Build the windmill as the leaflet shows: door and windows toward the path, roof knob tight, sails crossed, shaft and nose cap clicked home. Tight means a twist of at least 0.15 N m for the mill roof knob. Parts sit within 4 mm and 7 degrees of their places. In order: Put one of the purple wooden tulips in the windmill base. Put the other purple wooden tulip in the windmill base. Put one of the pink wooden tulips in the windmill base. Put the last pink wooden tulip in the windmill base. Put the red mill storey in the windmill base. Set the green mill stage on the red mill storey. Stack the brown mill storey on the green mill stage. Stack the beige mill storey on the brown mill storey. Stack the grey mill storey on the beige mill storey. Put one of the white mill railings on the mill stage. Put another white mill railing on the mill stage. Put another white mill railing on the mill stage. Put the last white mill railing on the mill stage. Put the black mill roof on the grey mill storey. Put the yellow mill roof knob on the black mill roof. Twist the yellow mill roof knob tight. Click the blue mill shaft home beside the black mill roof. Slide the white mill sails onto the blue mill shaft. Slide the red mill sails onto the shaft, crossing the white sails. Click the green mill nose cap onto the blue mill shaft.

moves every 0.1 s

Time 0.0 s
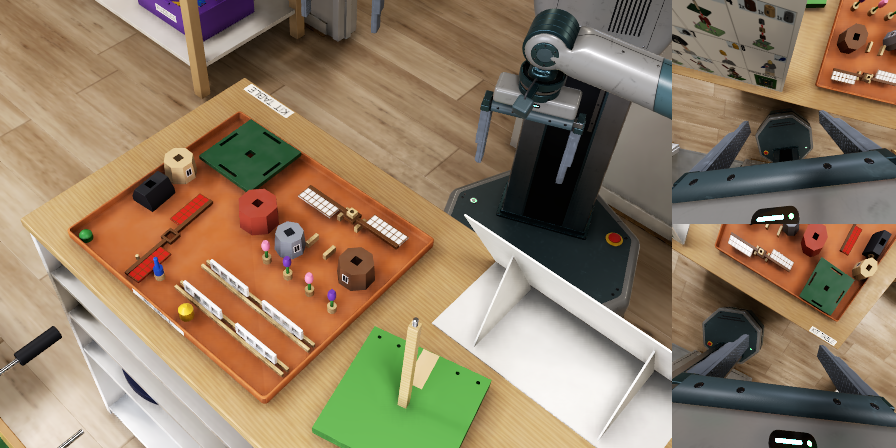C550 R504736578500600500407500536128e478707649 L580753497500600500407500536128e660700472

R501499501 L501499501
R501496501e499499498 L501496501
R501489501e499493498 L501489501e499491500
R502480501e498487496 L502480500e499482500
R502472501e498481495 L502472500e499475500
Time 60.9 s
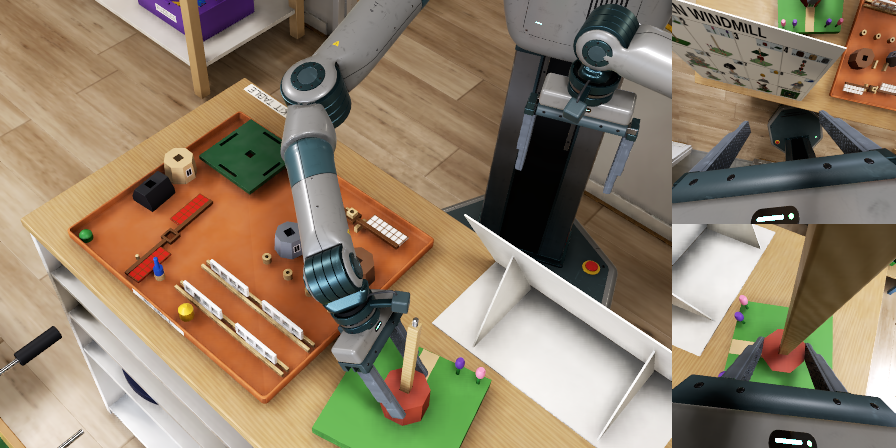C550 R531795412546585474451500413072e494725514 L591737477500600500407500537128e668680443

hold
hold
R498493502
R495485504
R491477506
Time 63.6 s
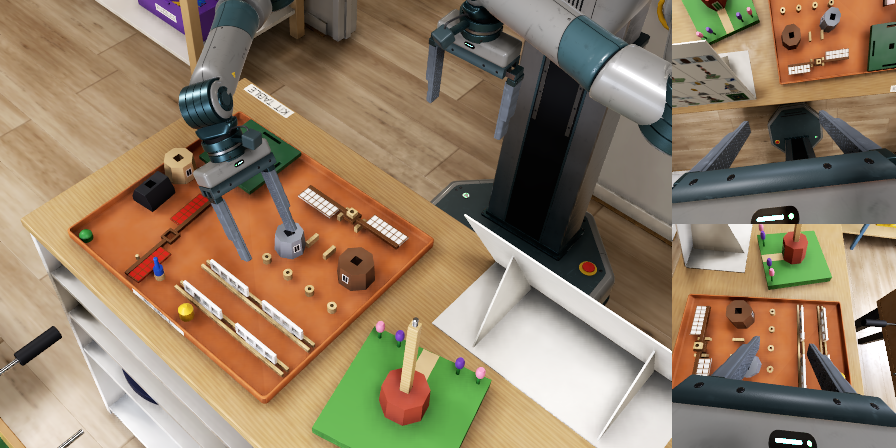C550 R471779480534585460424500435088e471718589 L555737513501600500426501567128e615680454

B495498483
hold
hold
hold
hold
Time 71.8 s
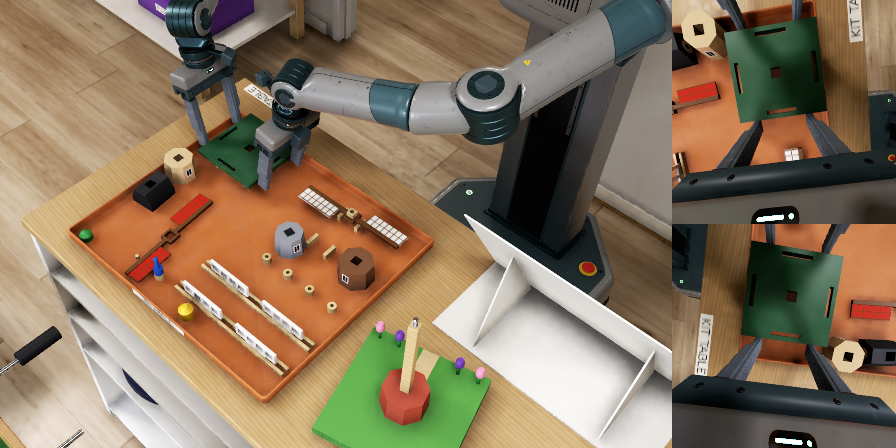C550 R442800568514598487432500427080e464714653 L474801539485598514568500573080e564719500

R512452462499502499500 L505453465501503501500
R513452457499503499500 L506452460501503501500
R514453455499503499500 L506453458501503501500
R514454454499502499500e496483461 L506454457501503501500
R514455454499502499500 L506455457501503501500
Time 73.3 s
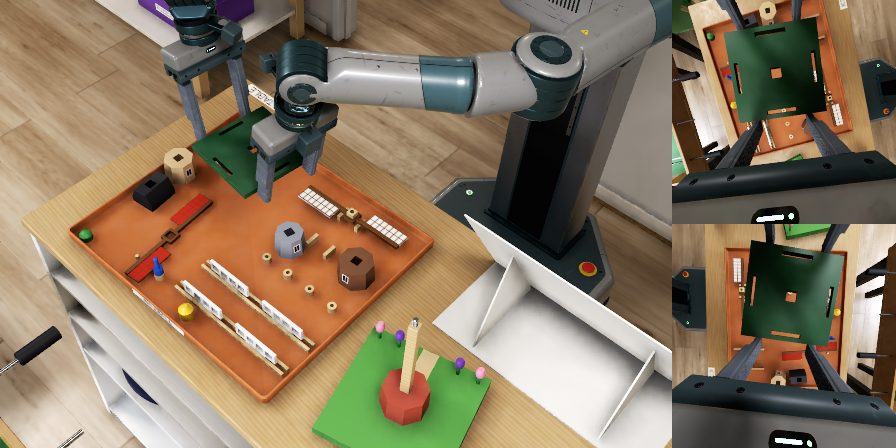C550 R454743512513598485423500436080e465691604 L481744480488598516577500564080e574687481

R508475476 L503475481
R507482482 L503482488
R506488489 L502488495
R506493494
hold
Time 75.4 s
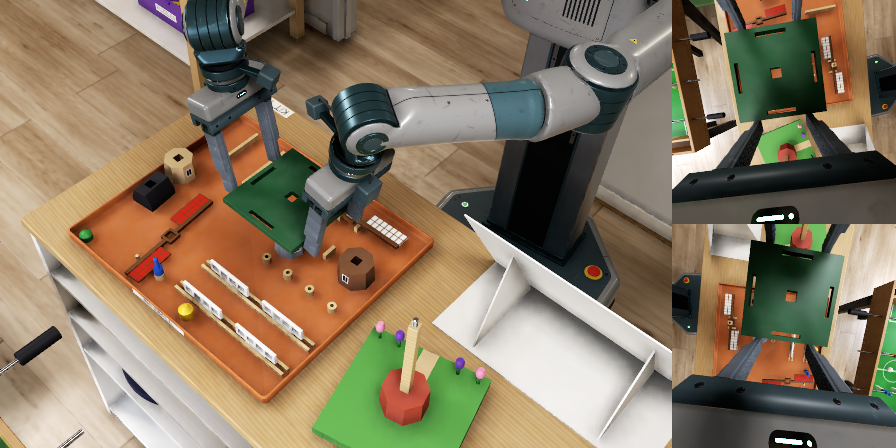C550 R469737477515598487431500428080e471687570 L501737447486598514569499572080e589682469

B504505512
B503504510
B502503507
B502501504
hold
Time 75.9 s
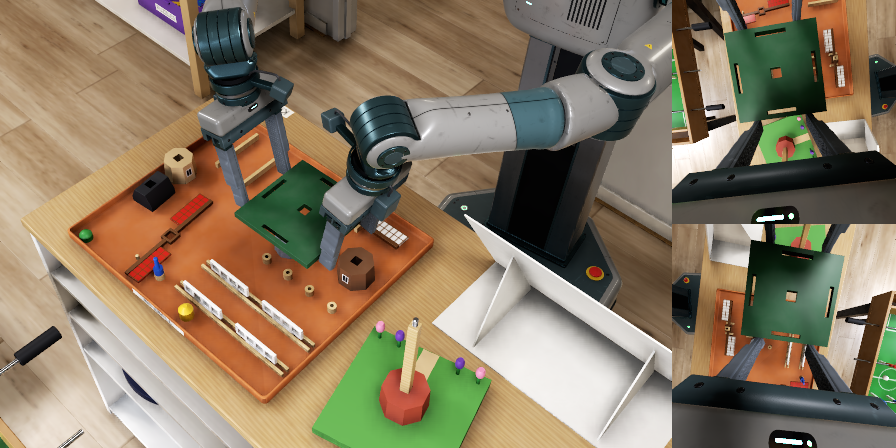C550 R473737471515598487433500426080e473687563 L505737442486598514567500574080e594682466

B501501502
R504498499 B501502504
B502503507
B504504510
B505505513
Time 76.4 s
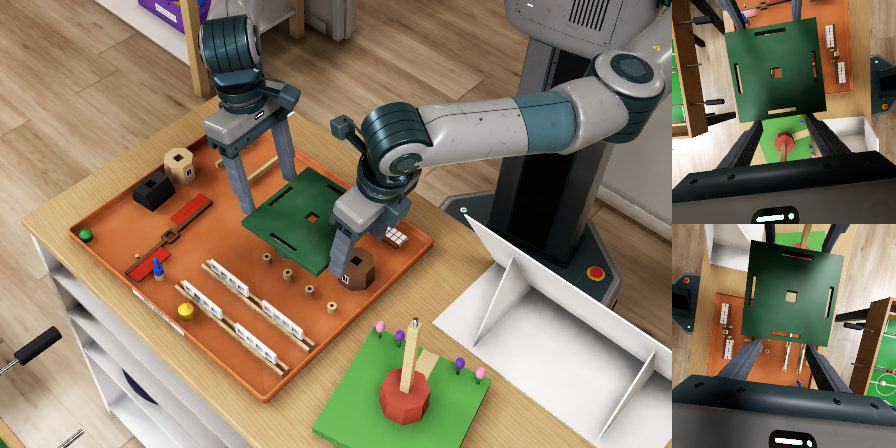C550 R477736465515598487435500424080e474687559 L509737438485598513565500576080e596682464

B505506514
B505507516
B506507517
B506507517
B506507517
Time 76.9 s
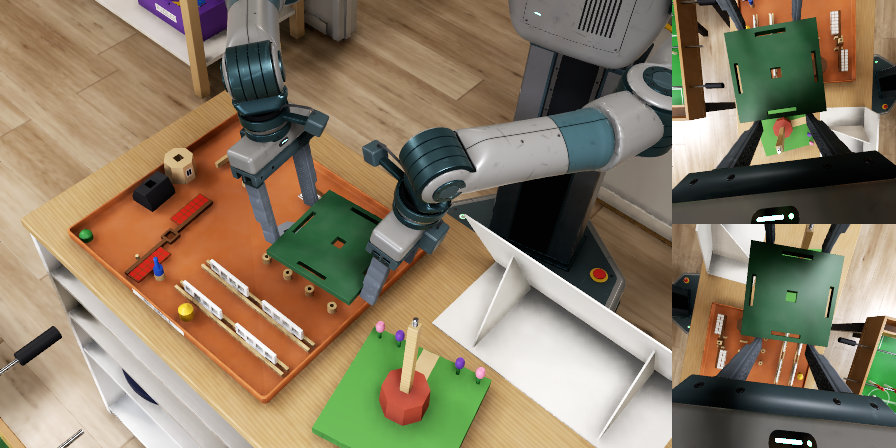C550 R486737452516598488440500420080e477687546 L520737426485598512561500579080e605682458

B506506516
B506506515
B505506514
B504505512
B503504510
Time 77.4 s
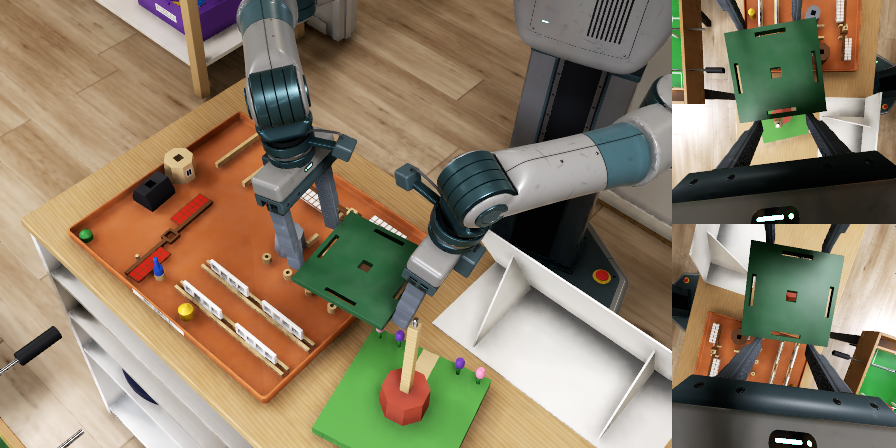C550 R494737441517598489444500417080e481687534 L530737417484598512557499582080e614682453

B503503508
B502502505
hold
B501501503
B502502506
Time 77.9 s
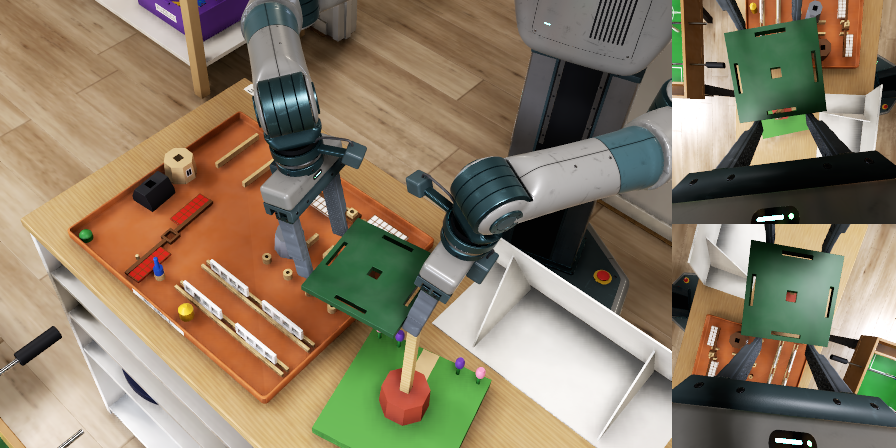C550 R497737438517598489445500416080e483687530 L533737415484598511555500583080e617682452

B503504510
B505505513
B506506515
B506506515
B505506515
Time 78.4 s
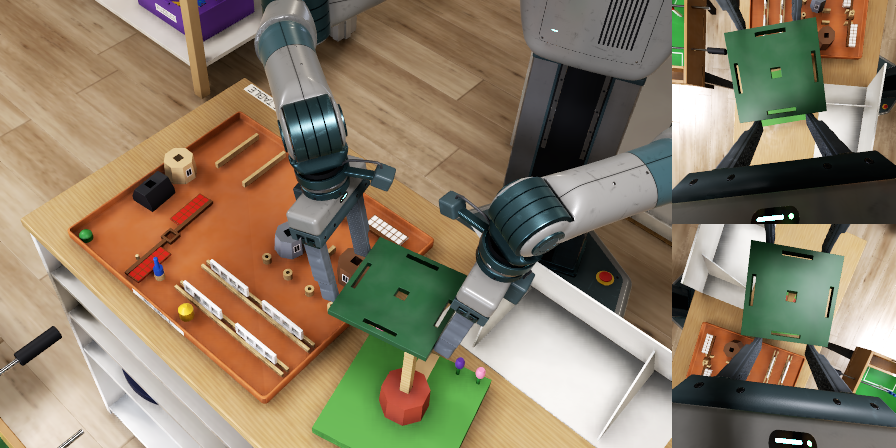C550 R506737427517598490449501414080e487687519 L543737406483598511551499586080e624683448

B504506513
B503504510
B502503506
R504497500499500499500
R504498500
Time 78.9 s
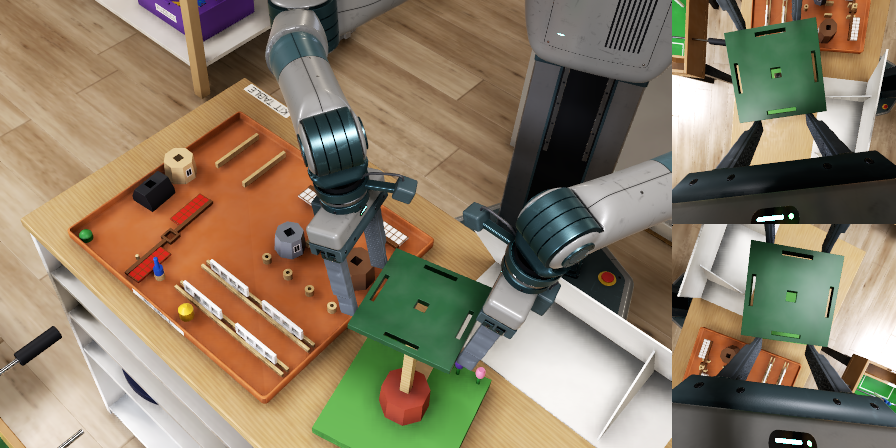C550 R511737423517598491451500413080e490687513 L549737402483598510549500587080e630682446

hold
hold
hold
hold
R504501500 L497503505500500502500
R503505501499500500500 L496507506
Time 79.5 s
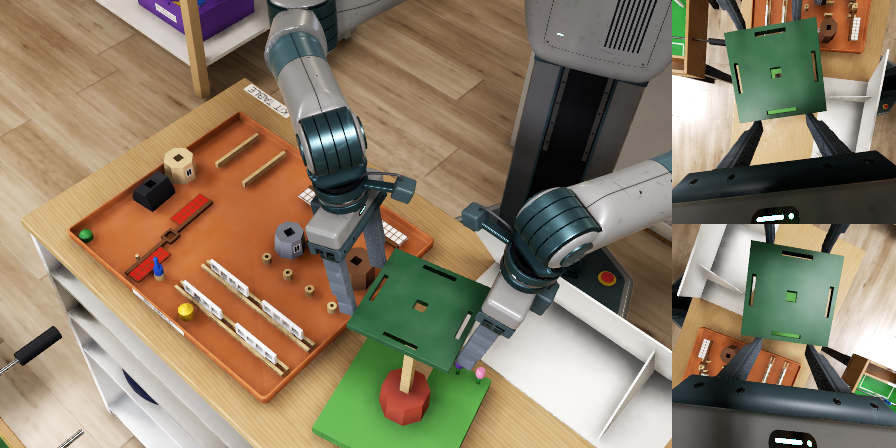C550 R511737423517598491451500413080e490687513 L548738403483598510549500587080e630683446

R503509501 L495511506
R505511500 L496512505501500502500
R506512499 L498512505
R506512499 L498512505
R506511499 L498511505
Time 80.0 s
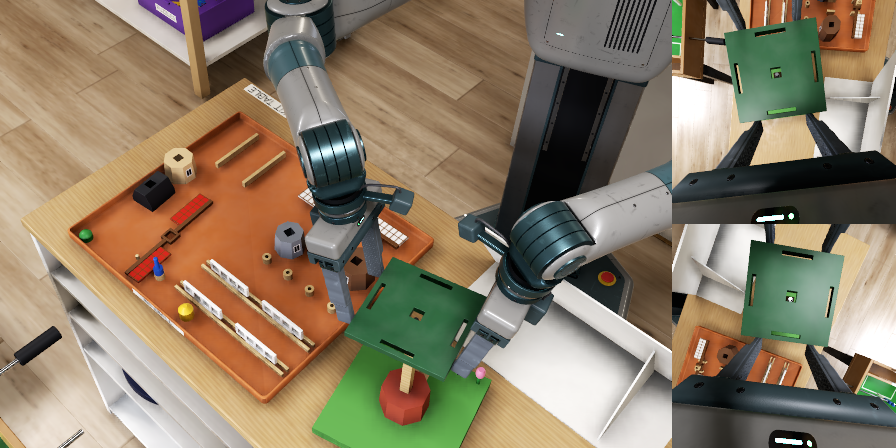C550 R510742423517598491451500413080e489690514 L548743403482598510549500587080e631686445

R506510499 L498511505
R506508499 L498509505
R506506499 L498507505
R506504499 L497505505
R506504499 L497504505
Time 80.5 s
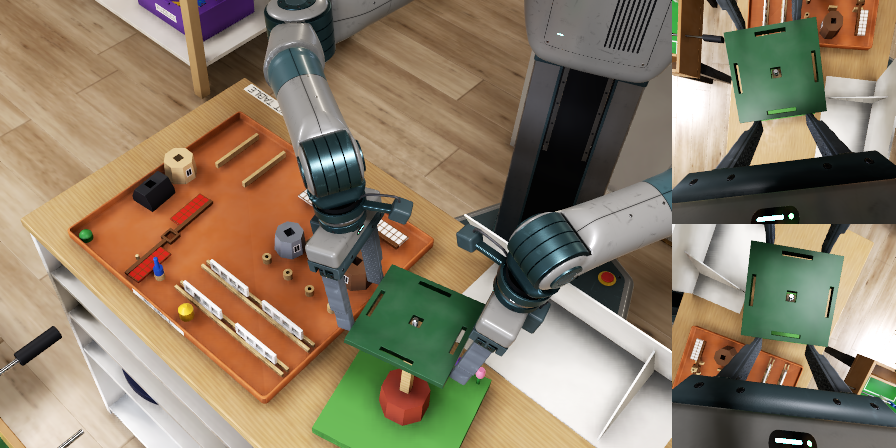C550 R510747423517598491451500413080e489692514 L548748403482598510549500587080e631689444

R506504499 L497504505
R506503499 L497503505
R506502499
L498500504
hold
hold
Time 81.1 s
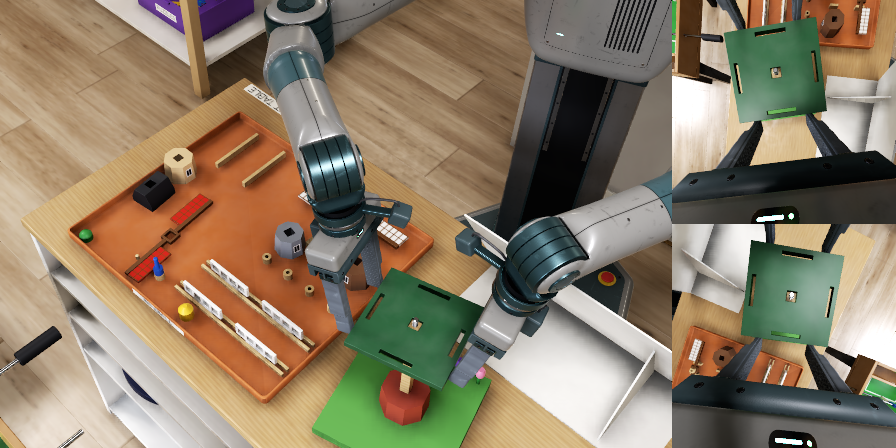C550 R510749423517598491451500413080e488693514 L548750403482598510549500587080e631690444

L498498505
R506499499 L498500505
R507509499 L497509505
R507520499 L497520505
R507531498 L496530505
R507535498 L496535505
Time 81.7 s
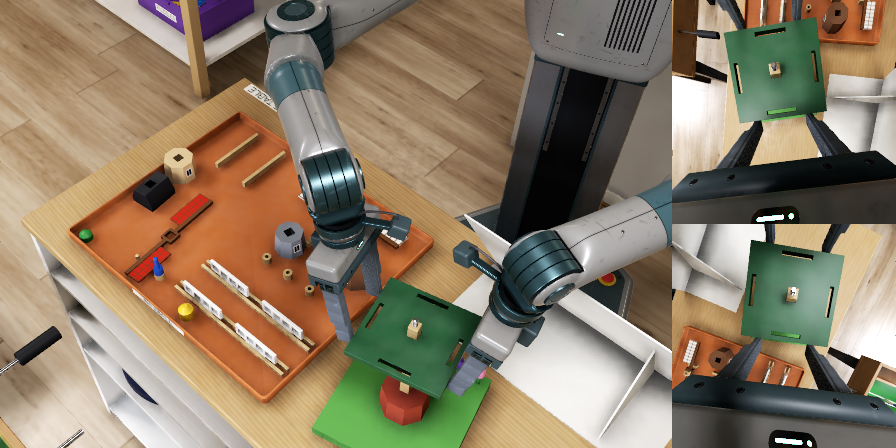C550 R510757423516598491451500413080e488696514 L548757403482598510549500587080e631693444

R507537498 L496538505
R508538498 L496539506
R508538498 L496539506
R508539498 L496539506
R508538498 L496539506
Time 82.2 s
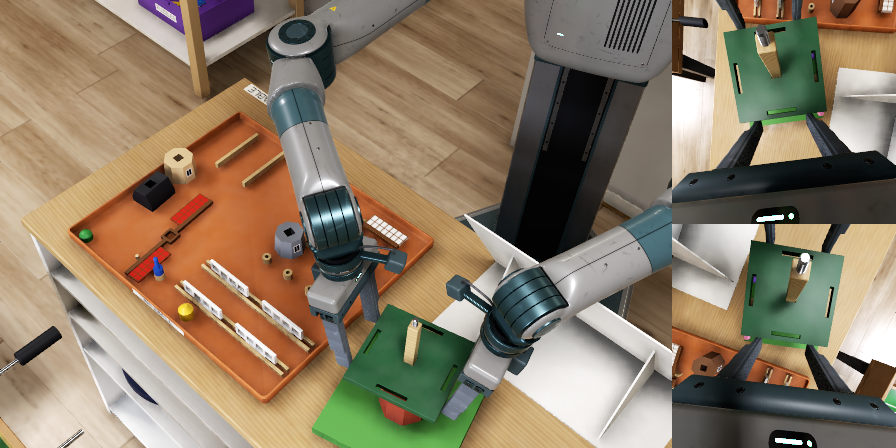C550 R510774423516598491451500413080e489705515 L548775403483598510549500587080e631703445

R508538498 L495538506
R508535498 L495535506
R508531498 L495531506
R508524498 L495524506
R508518498499499499500 L495518506
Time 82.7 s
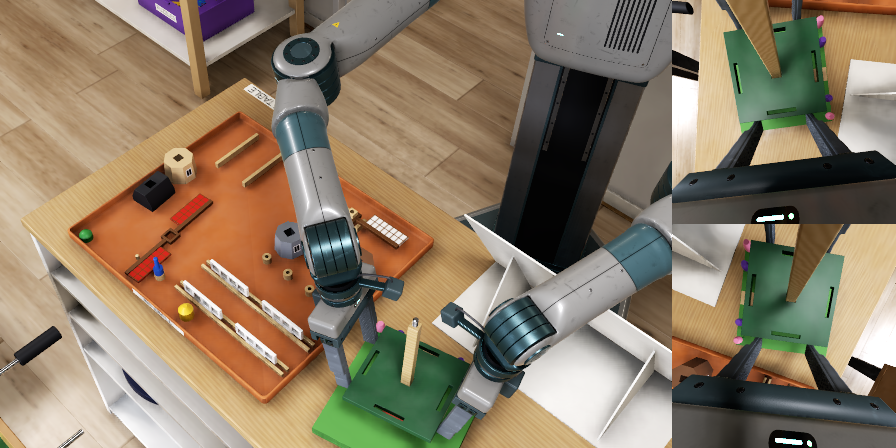C550 R510789423516598491451500413080e490713515 L548790403483598510549500587080e628712447

R508511498 L495511506
R509507498 L496507506
L496503505
R509501498
hold
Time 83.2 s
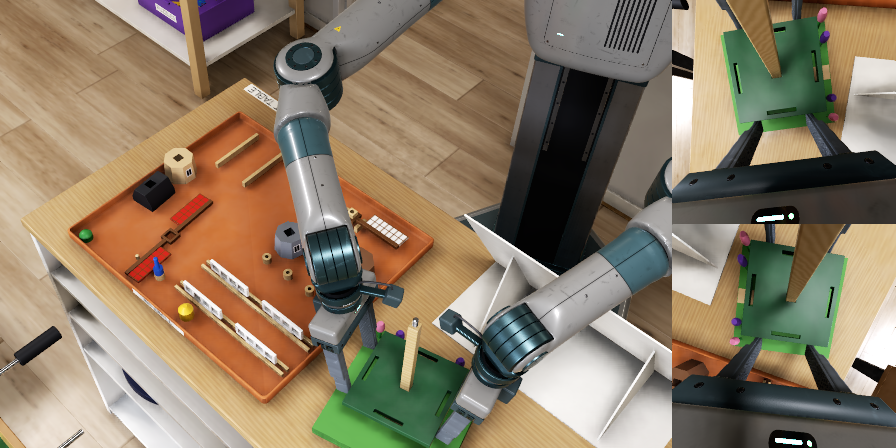C550 R510793423516598491451500413080e491716514 L548793403483598510549500587080e627714448

hold
R503495501 L501496503
R498490503 L506492500
R494478506 L510479498
R491467508 L514465495
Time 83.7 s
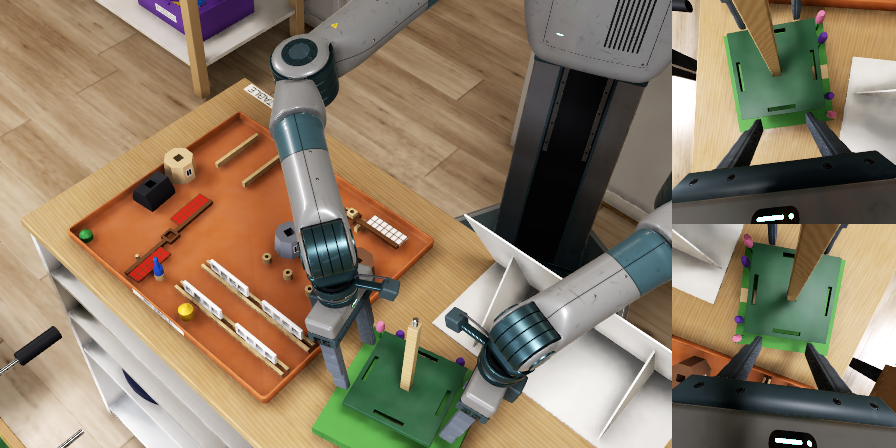C550 R509789424517598491452500412080e490714515 L549790402481598510549500587080e630713447

R490461509 L517449495
R492462512499501499508 L521438495
R495471523498502497500 L527432497
R500481537496503495500 L532431500
R505492553494505492500 L538433504
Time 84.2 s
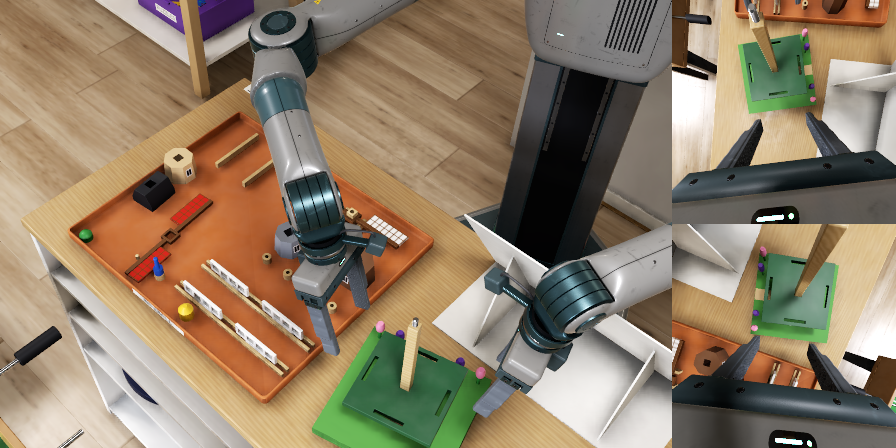C550 R506776432519597487450499413088e481709525 L558766400481598510549501587080e644700439

R509500565493506489500 L543435508
R511507572493507488500 L549440511
R513511572493507487500e470511584 L553445513
R513515567493507487500 L558454514
R513517561494506488500 L560463515
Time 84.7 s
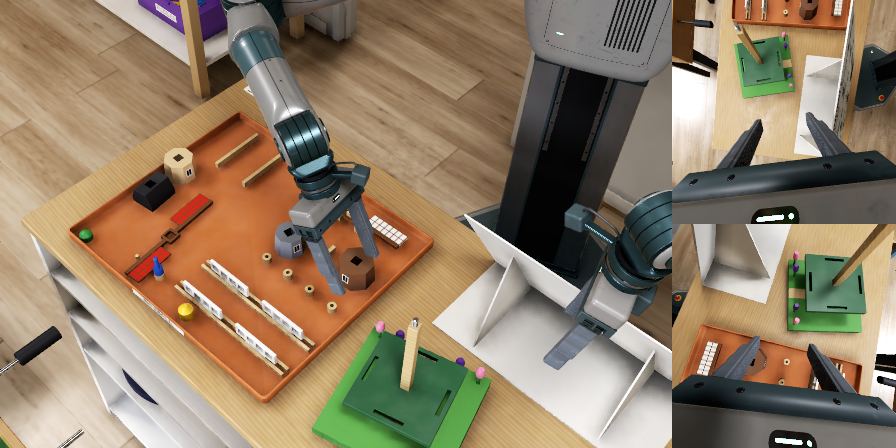C550 R511780464534590472440498420088e466713561 L581738405481598509549501587080e669687433

R511519551495505490500 L559473515
R509520542495504491500 L554481515
R507521529 L546487513
R504521519499501496500 L538491510
R503517509 L528493507
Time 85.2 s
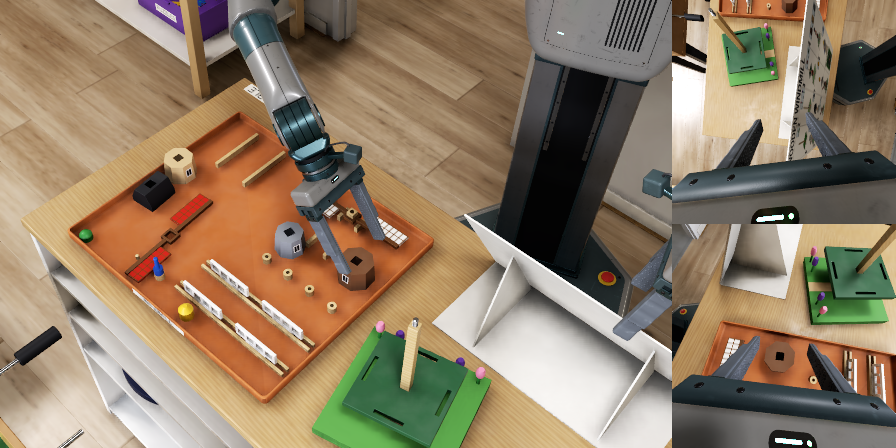C550 R514789478541585466436500423088e463716582 L602731410480598510549501587080e691684434

R501514505500500499500 L521494505
L512495504
R501503502
hold
hold
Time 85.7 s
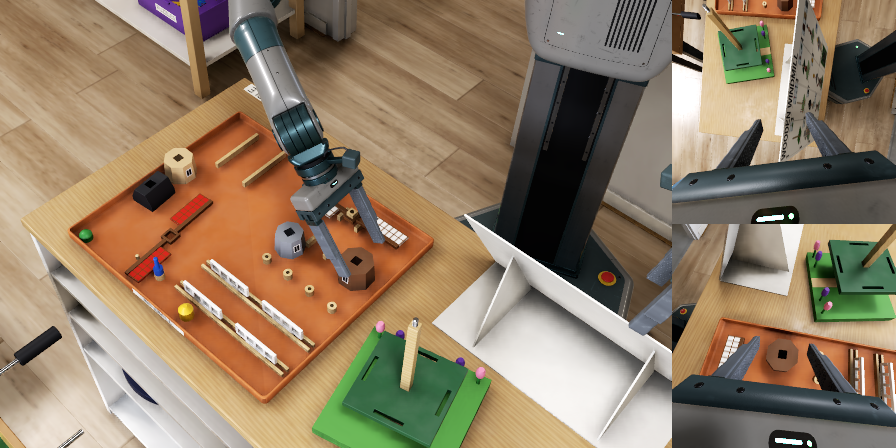C550 R514792479542584466436500423088e464717583 L606730411481598510549500587080e696684435

R501499500
hold
hold
hold
R501498500
hold
hold
R501499500
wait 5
R500507503500500501500
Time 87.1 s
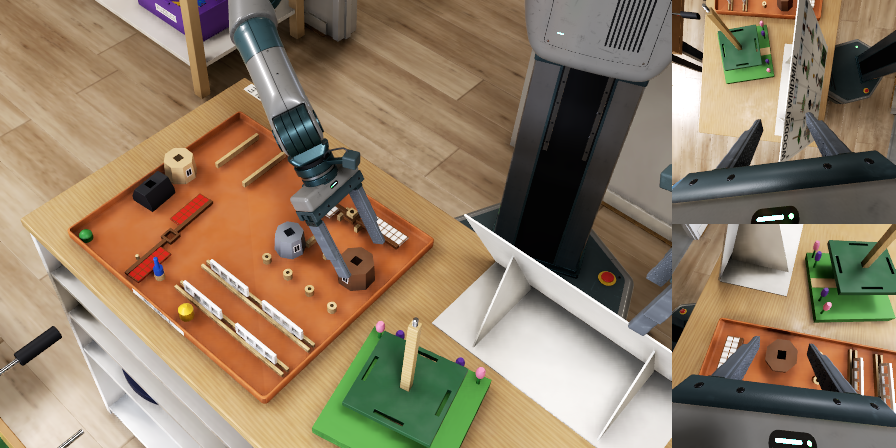C550 R514792479542584466436500423088e464717582 L606730411481598511549500587080e696684434

R498514505501500501500
R498519505
R499517502
R501514501
R501509501
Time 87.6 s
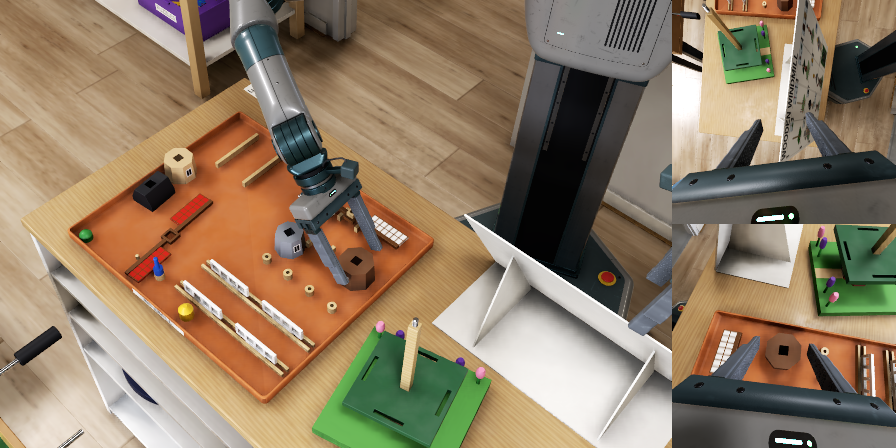C550 R513799480541585466436500423088e464720582 L606730411481598511549500587080e696684434

R501505501
hold
hold
hold
R501499501500500500460
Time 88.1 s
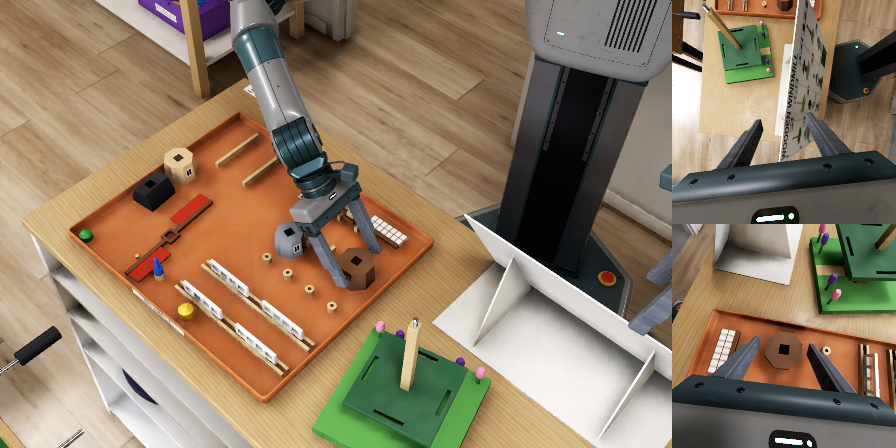C550 R513801480541585466436500423088e464720582 L606730411481598511549500587080e696684434

R501499501500500500460
R501499501500500500460
R501499500500500500490
R501499500500500501490
R501499500500500501490
hold
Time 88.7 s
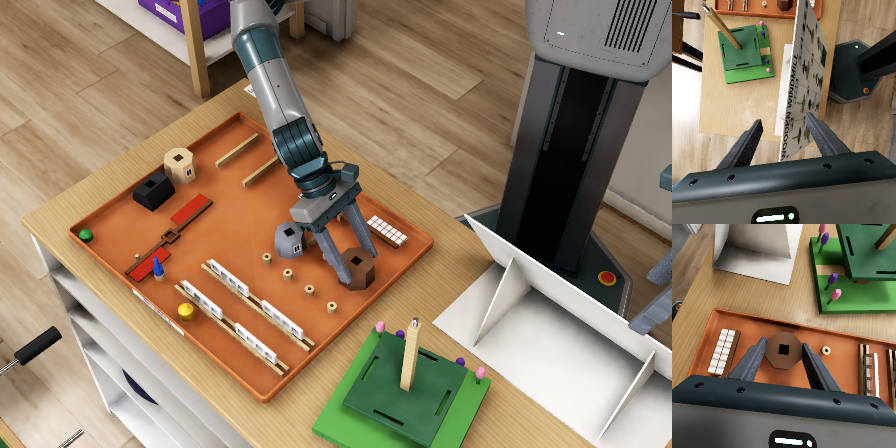C550 R513801480540585466436500423063e464720582 L606730411481598511549500587080e696684434

hold
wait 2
R502488500499499500500
R502478499499497502500
R502467495497489508500
R502463492496479514500
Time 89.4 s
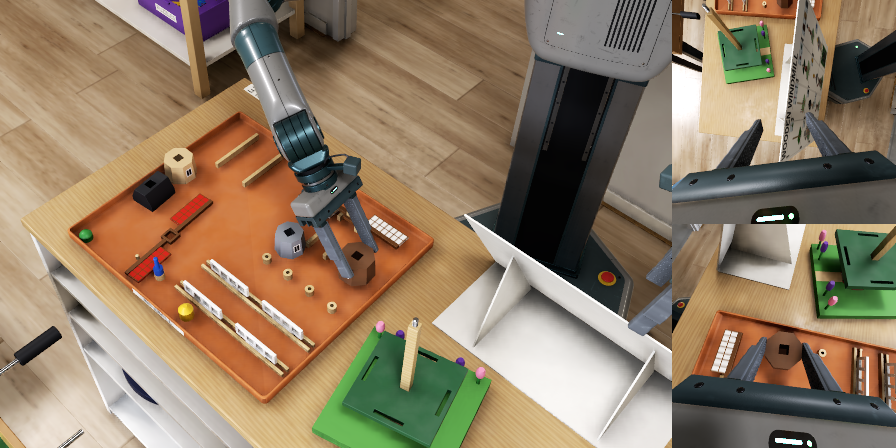C550 R513795479539586467440497420063e464718582 L606730411481598511549500587080e696684434

R504461488494471519500e499484471
R504462484494467521500
R504464482495464522500
R505465481497463521500
R505465479498463520500
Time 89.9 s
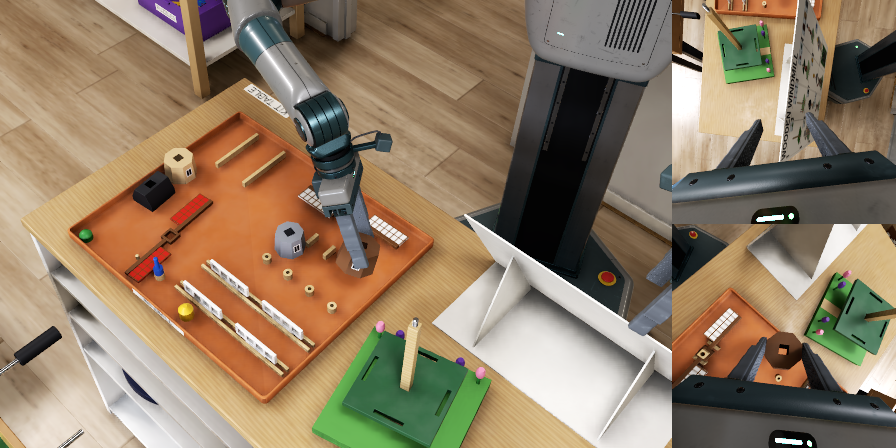C550 R514779472526594477490479403063e464711567 L606730411481598511549500587080e696684434

R506465478499462519500
R506466478500462519500
R506467477501461518500
R507468476502461517500e518475448
R507468476504461516500
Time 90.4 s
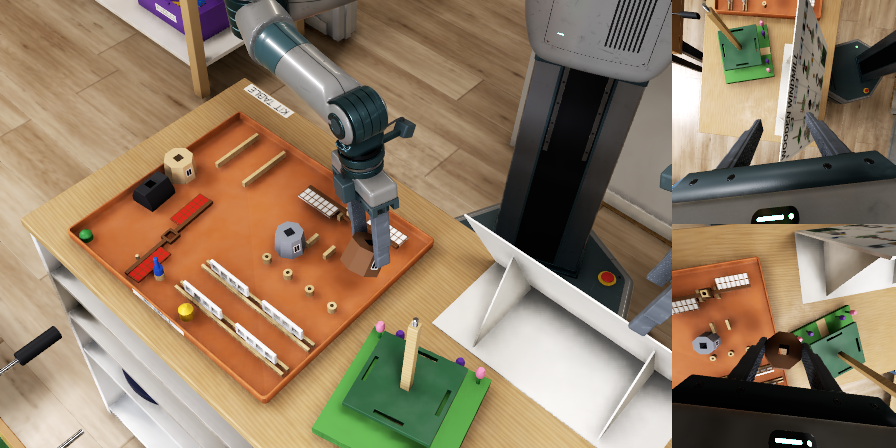C550 R516765462509599488551485415063e470703545 L606730411481598511549500587080e696684435

R507468476505461515500
R506467475507461514500
R506468474508461513500 L501499501
R507468474509461512500
R507469475511460511500
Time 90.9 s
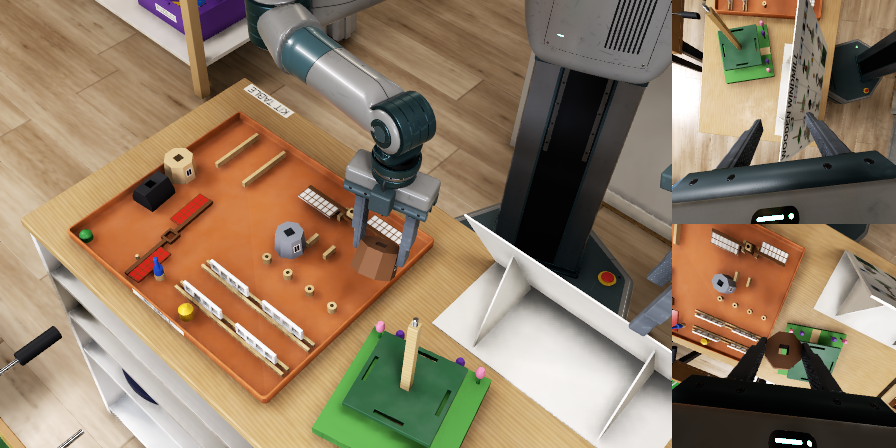C550 R519751450492600499591507460063e481692524 L606730411481598511549500587080e696684435

R507469474512460510500e539464456
R507469474514461510500e543456459
R507469473514461509500e548449461
R508470473516461508500e552455464
R507469473517462506500e557459465
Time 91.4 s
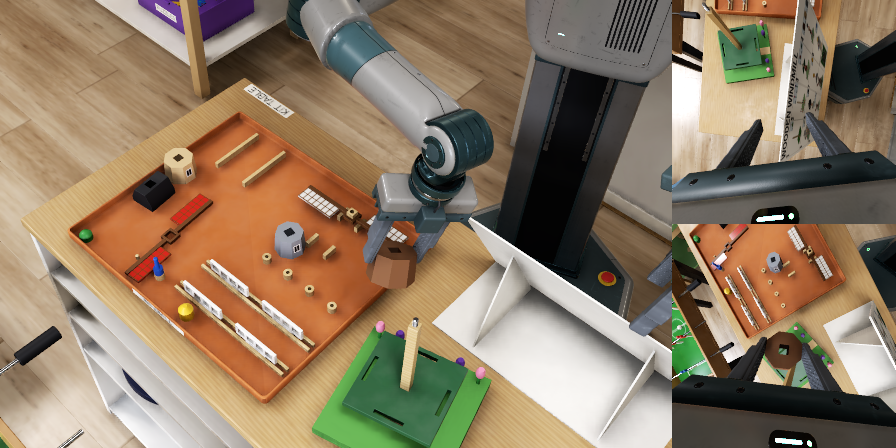C550 R522738438475596511595522522063e499673506 L606730411481598511549500587080e696684435

R507470473519463505500e562466466
R507470472519463505500e565474467
R507472473520464504500e568483468
R507473474519467503500e568494468
R506476475518472502500
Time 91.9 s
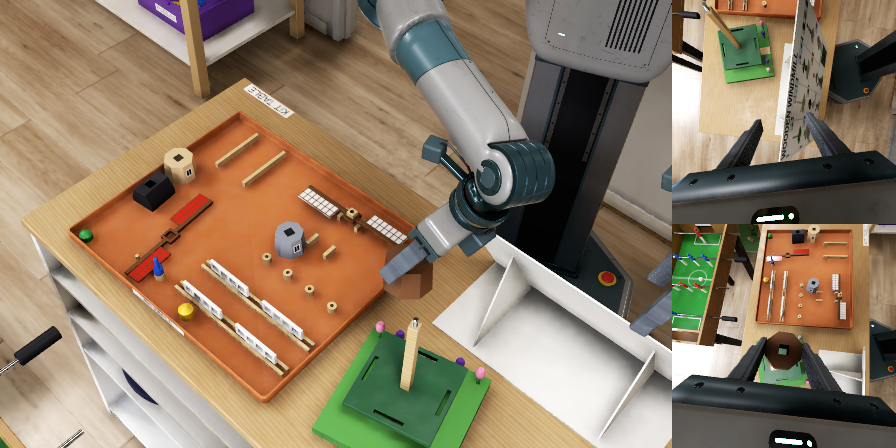C550 R525726425460589522567512574063e527661493 L606730411481598511549500587080e696684435

R506480476515477502500
R506489478510485501500
R506496481
R504503488
R502506495500499501500
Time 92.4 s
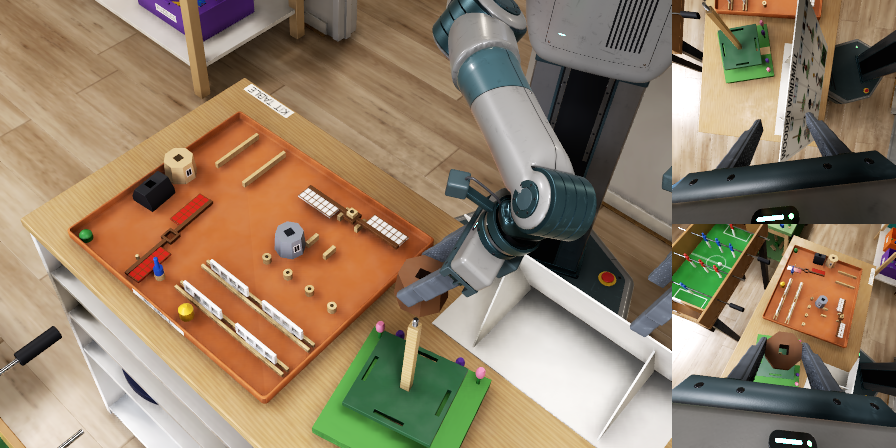C550 R528721415455585526550500587063e551669483 L606730411481598511549500587080e696684435

R500508501
R499507503
R499505504
hold
hold
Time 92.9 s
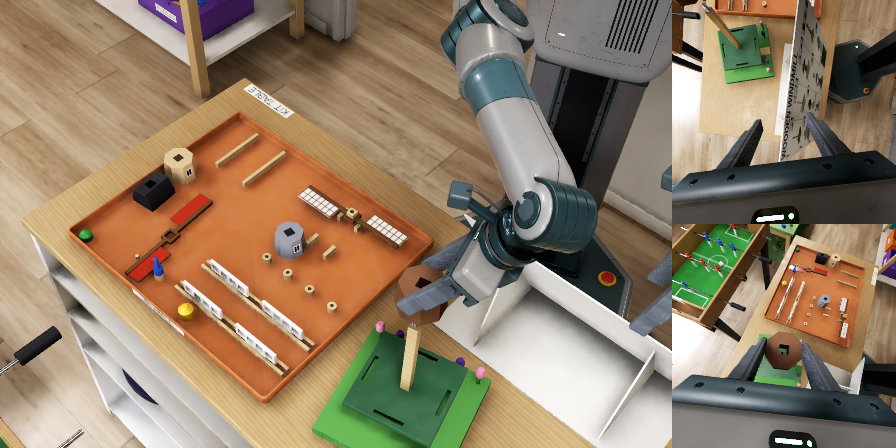C550 R528724414454585526549500587063e552672482 L606730411481598511549500587080e696683435

hold
hold
hold
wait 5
R499509506
R498518506
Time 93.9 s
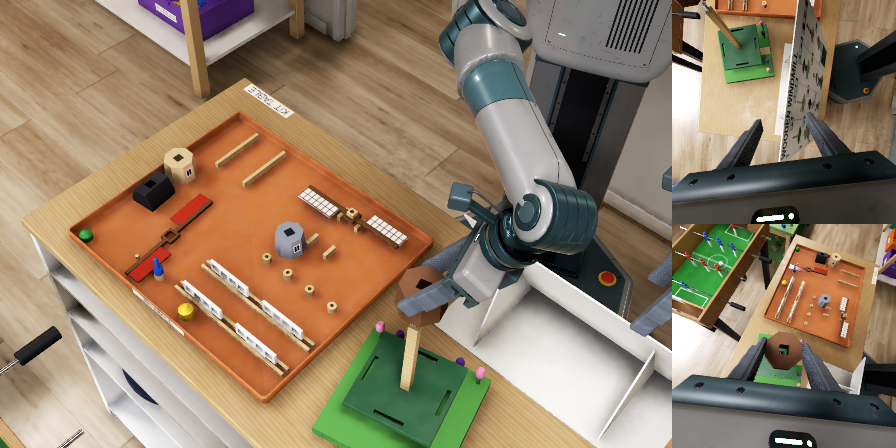C550 R528725414453585526549501587063e552671482 L606730411481598511549500587080e696684435

R497526507
R497526506
R498523505
R499519504
R499514503
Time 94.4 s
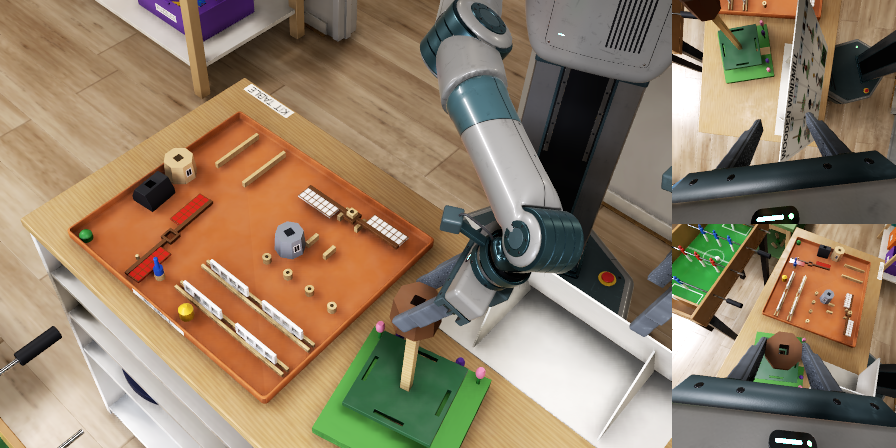C550 R527736415454585526549500587063e546675483 L606730411481598511549500587080e696684435

R500510503
R500506503
R500505503
R499505503
R499507503
